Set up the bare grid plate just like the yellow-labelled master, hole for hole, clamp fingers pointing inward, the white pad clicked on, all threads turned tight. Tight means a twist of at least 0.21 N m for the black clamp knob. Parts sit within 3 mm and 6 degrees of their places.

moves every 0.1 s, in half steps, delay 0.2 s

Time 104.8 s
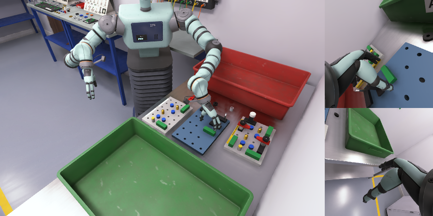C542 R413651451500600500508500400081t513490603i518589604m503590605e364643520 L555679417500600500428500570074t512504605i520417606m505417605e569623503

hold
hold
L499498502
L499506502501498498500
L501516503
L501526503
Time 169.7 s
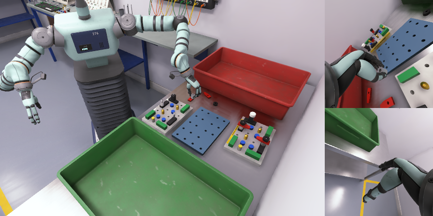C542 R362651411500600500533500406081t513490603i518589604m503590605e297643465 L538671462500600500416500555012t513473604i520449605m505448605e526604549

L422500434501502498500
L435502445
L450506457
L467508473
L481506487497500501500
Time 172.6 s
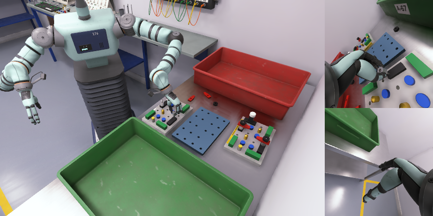C542 R362651411500600500533500406081t513490603i518589604m503590605e297643465 L514680441500600500417500555012t513473604i520449605m505448605e519617523

L499508502
L499508502
L499508502
L499508502
L499508502
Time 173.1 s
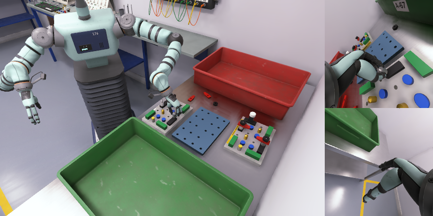C542 R362651411500600500533500406081t513490603i518589604m503590605e297643465 L514684441500600500417500555012t513473604i520449605m505448605e518619523

L499508502
L499508502
L499506502
hold
hold
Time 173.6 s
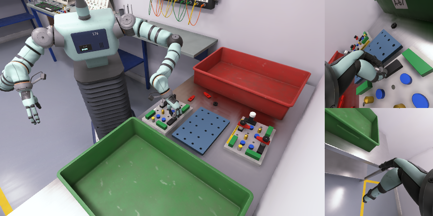C542 R362651411500600500533500406081t513490603i518589604m503590605e297643465 L514687441500600500417500555012t513473604i520449605m505448605e518621523

Lt500491498i499505499m500505498
Lt500497499i500502499m500502499
Lt500501500i500499500m500499500
Lt500501500
Lt500501500i500498500m500498500
Lt500502500i500497500m500497500
Lt500504500i500496500m500496500
hold
Li500497500
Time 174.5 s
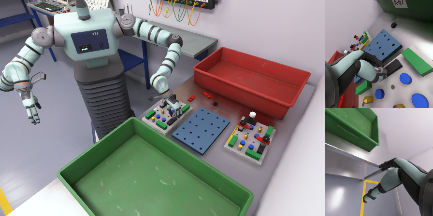C542 R362651411500600500533500406081t513490603i518589604m503590605e297643465 L514687441500600500417500555018t512476604i520446605m504445605e517621523

Lm501499500
Lt500502500i500497500m501498500
L501492503t500503500i500497500m501497500
L501486503
L499476502
L499464504
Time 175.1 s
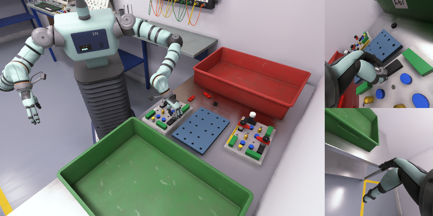C542 R362651411500600500533500406081t513490603i518589604m503590605e297643465 L514686441500600500417500555027t512480604i520441605m505441605e518621523

L502456505500498500500e504474499
L509454512500494500500t500503500i500497500m500498500
L526466528500484500500
L547482548500474500500
L564490565500464500500
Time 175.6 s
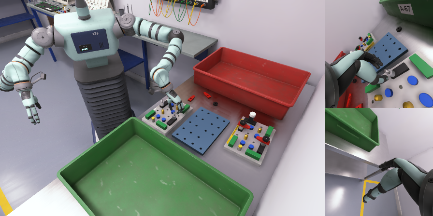C542 R361651411500600500533500406081t513490603i518589604m503590605e297643465 L516677443500600499415500552031t512482604i520439605m506439605e519615524

L575492575500456500500
L581496582500452500500
L582496584501452498500
L582496584503452499500
L583498583502452501500
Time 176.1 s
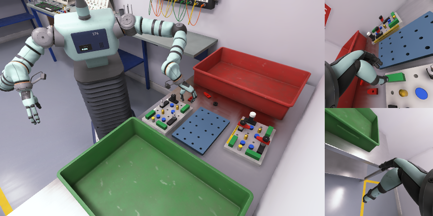C542 R362650411500600500533500406081t513490603i518589604m503590605e297643465 L535675462500600499401500517034t512484604i520437605m506438605e524610536

L583504583500452500500
L581506582500452500500
L576514578500454500500
L569520569501460498500e501500504
L551528552503470499500e499510496
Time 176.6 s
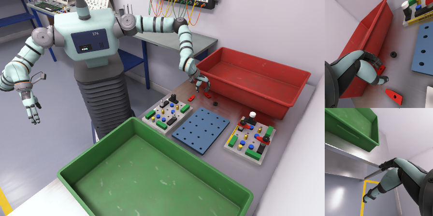C542 R362650411500600500533500406081t513490603i518589604m503590605e297643465 L558677484500600499404500471034t512484604i520437605m506438605e526606547

L534530535501480498500
L518528521501488498500
L507518511
L499508504
L497500501
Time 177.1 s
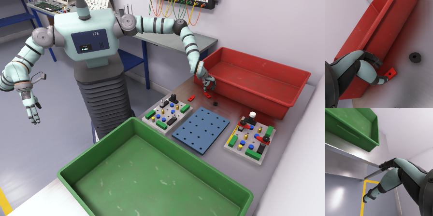C542 R362650411500600500533500406081t513490603i518589604m503590605e297643465 L569685495500600500413500451034t512484604i520437605m506438605e526609548

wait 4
L498496499
hold
hold
L497498501
hold
L497496501
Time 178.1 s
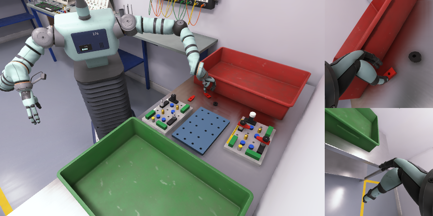C542 R362650411500600500533500406081t513490603i518589604m503590605e297643465 L569686494501600500413501451034t512484604i520437605m506438605e526610547

Le499514502
Le499528508
Le498536512
Le496540511
Le494542511
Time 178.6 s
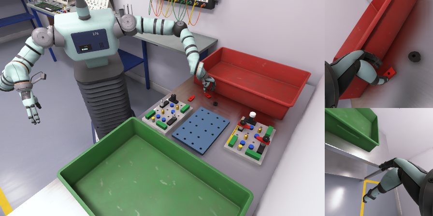C542 R362651411500600500533500406081t513490603i518589604m503590605e297643465 L569686494501600500413501452034t512484604i520437605m506438605e526612548

Le494544506
Le494534504
hold
hold
L499506502
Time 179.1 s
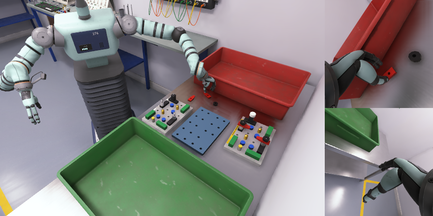C542 R362650411500600500533500406081t513490603i518589604m503590605e297643465 L569686494500600500413500451034t512484604i520437605m506438605e525622552

L499516502
L500526500
L500532500
L499528502
L499518502t500496500i500503500m500503500
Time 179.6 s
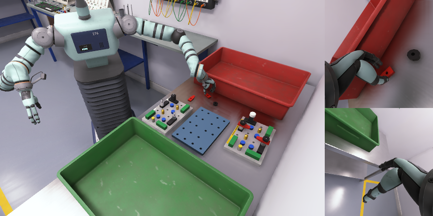C542 R362650411500600500533500406081t513490603i518589604m503590605e297643465 L569690494500600500413501451034t512484604i520437605m506438605e524625551

L499508502t501497500i500501500m500501500
L497502501t501491499i500504500m500504499
L497500501499502502500t500499500i500501500m500501500
Lt500494499i500504499m500504499
Lt501489498i499506499m500506499
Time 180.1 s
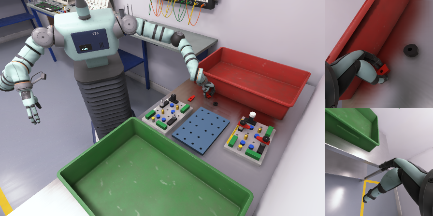C542 R362650411500600500533500406081t513490603i518589604m503590605e297643465 L570696494501600500413501451028t513480604i520439605m506440605e523628550

Lt501483495i499509498m499509497
Lt501485495
Lt501486495i499508498m499508497
Lm500508498
Li499509498
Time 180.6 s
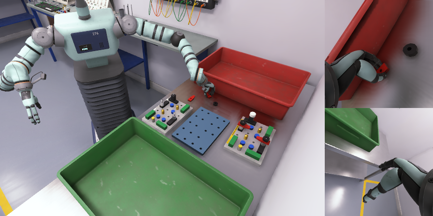C542 R362650411500600500533500406081t513490603i518589604m503590605e297643465 L570696494500600500412500452017t513473603i519443605m505444604e523628550

hold
L497494501
L497492501
L499484502
L499470502
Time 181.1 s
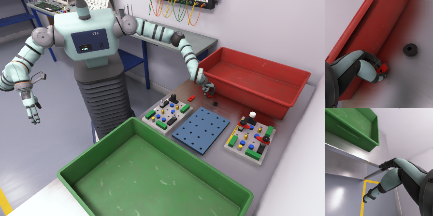C542 R362650411500600500533500406081t513490603i518589604m503590605e297643465 L569696494500600500412500452017t513474603i519444605m505445605e523628550

L494452500500506500500
L484434497500516500500
L473426493500528500500
L460434488500540500500
L452446485500550500500
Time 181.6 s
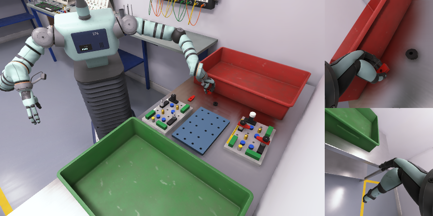C542 R362650411500600500533500406081t513490603i518589604m503590605e297643465 L568686494500600500410500457017t513474603i519444605m505445605e525622553

L447460481500556500500
L445472481499560502500
L445480482501562503500
L443486482500562500500
L443490480500562500500
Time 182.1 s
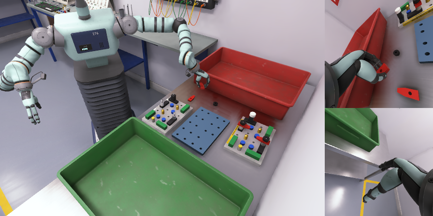C542 R362651411500600500533500406081t513490603i518589604m503590605e297643465 L556674489501600500400501503017t513474603i519444605m505445605e526610563

L443494480499562502500
L443496480499562502500
L443496480499560502500
L445496482499560502500
L443498482499562502500
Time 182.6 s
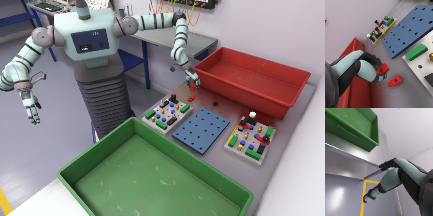C542 R362650411500600500533500406081t513490603i518589604m503590605e297643465 L540672483501600500418500558017t513474603i519444605m505445605e525604568

L443498480499562502500
L445498481500562500500
L445498481498562499500
L443496480497562501500
L443498480499562502500
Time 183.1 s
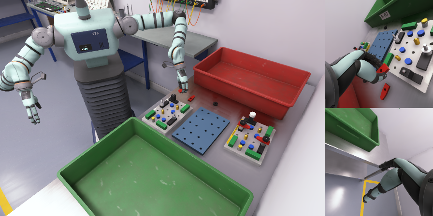C542 R362650411500600500533500406081t513490603i518589604m503590605e297643465 L525672478501600501463500593017t513474603i519444605m505445605e525602569

L443498480499562502500t500486496
L443498480499562502500
L445500481499560502500
L447502481499556502500
L452504485500550500500
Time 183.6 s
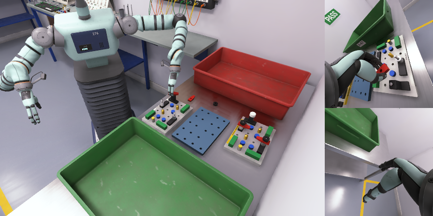C542 R362650411500600500533500406081t513490603i518589604m503590605e297643465 L510672472501600500520500598017t512474604i519445605m505445605e526607565

L462504488500540500500
L474504491499528502500
L484504497500518500500
L492502499500510500500
L494500500
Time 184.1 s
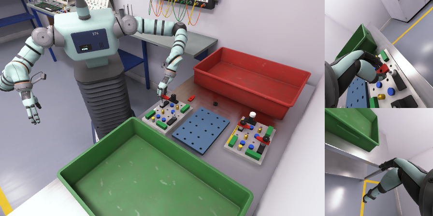C542 R362651411500600500533500406081t513490603i518589604m503590605e297643465 L499674468500600500559500581017t512474604i519445605m505445605e526617557

hold
L499498502
hold
hold
hold
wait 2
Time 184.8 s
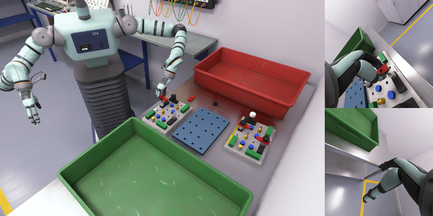C542 R362650411500600500533500406081t513490603i518589604m503590605e297643465 L498675468500600500562500578017t512474604i519445605m505445605e526618556

hold
Lt502485495i500507498m499508497
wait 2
L499498504500502500500
L499502508
L499506508498502499500
L499508504
L497508501
L497508501
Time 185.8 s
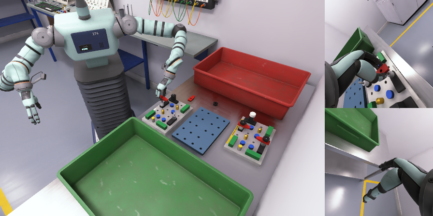C542 R362650411500600500533500406081t513490603i518589604m503590605e297643465 L498676469500600499563501577017t512474604i520445605m505445605e526619556

L499508502
L499508502
L499508502
L499508502
L499508502
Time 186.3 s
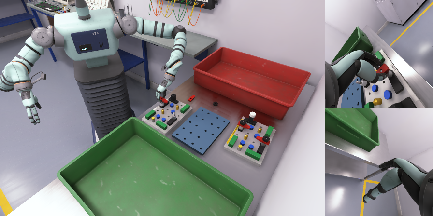C542 R362651411500600500533500406081t513490603i518589604m503590605e297643465 L498679469500600499563501577017t512474604i520445605m505445605e525621556

L499508502
L499508502
L499508502
L499506502t503485495
hold
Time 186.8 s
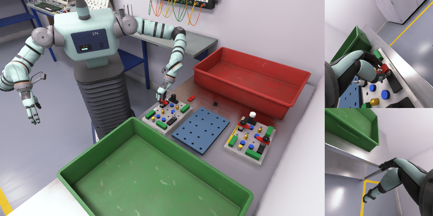C542 R362651411500600500533500406081t513490603i518589604m503590605e297643465 L498683469500600499563501577017t512474604i520445605m505445605e525623556

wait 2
Lt501490497i499505499m500505498
Lt500498500i500501500m500501500
Lt500501500i500499500m500499500
Lt500501500i500499500m500499500
Lt500501500i500498500m500498500
Lt500501500
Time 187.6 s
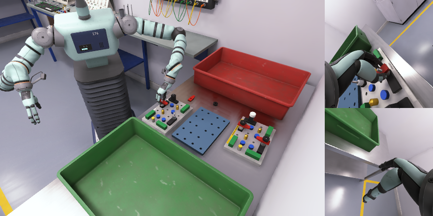C542 R362651411500600500533500406081t513490603i518589604m503590605e297643465 L498683469500600499563501577020t513476604i520443605m505443605e525623556

Lt500503500i500497500m500497500
L497494501
L497490501t500504500i500499500
L499484502t500503500i500499500m500499500
L499478502t500503500m500499500
L499470502
L509466499498496499500t500505500i500496500m501496500
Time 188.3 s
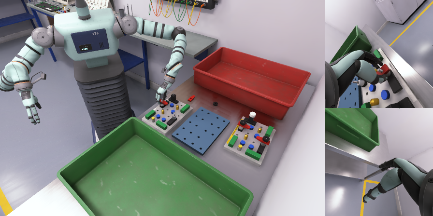C542 R362650411500600500533500406081t513490603i518589604m503590605e297643465 L498682469500600499563501577028t512480604i520440605m505440605e525622556

L534474493498486499500t500505500i500495500m501495500
L564484487500474500500
L591490483502464501500
L607492485500458500500
L618494491500456500500
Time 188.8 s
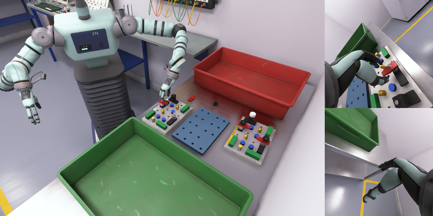C542 R362650411500600500533500406081t513490603i518589604m503590605e297643465 L506676467500600499555501584038t512485604i520435605m506435605e526618557

L621496499501456498500
L623498507499456497500
L622500514499456497500
L622502520501456498500
L618506527501458498500
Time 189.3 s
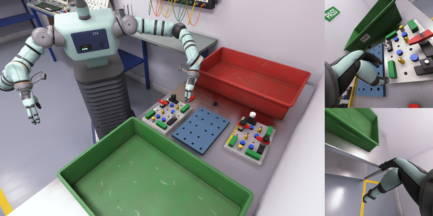C542 R362650411500600500533500406081t513490603i518589604m503590605e297643465 L538675465499600499517501598039t512486604i520435605m506435605e526617557

L610514531501462498500
L597520532501466498500
L575528529501474498500
L552530521501482496500
L528524512499488496500
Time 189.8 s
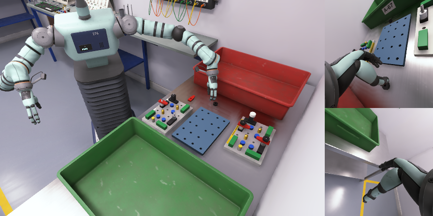C542 R362650411500600500533500406081t513490603i518589604m503590605e297643465 L569679471499600500481500598039t512486604i520435605m506435605e525621553

L510516508
L501508504
L499502502
hold
hold
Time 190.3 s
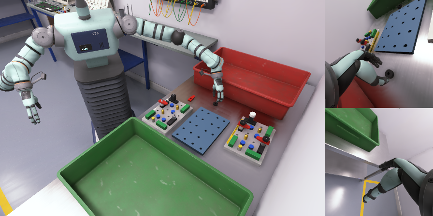C542 R362650411500600500533500406081t513490603i518589604m503590605e297643465 L576685474500600499472501596039t512486604i520435605m506435605e524625550

hold
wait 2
L496494501
hold
hold
L499506502
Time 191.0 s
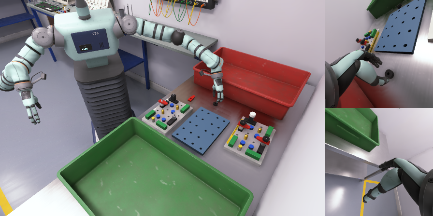C542 R362650411500600500533500406081t513490603i518589604m503590605e297643465 L576685474500600500472501596039t512486604i520435605m506435605e524625550

L499518502502500501500
L498526499
L498532499
L499528502
L497518501t500497500i500503500m500502500
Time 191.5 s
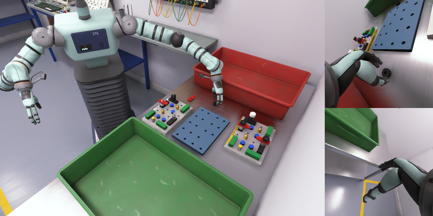C542 R362650411500600500533500406081t513490603i518589604m503590605e297643465 L577690474500600500472500596039t512486604i520435605m506435605e523627548

L496508501t500495500i500505500m500505500
L497502503
Li500501500m500501500
Lt501493499i499503499m499503499
Lt500497500i500504500m500504500
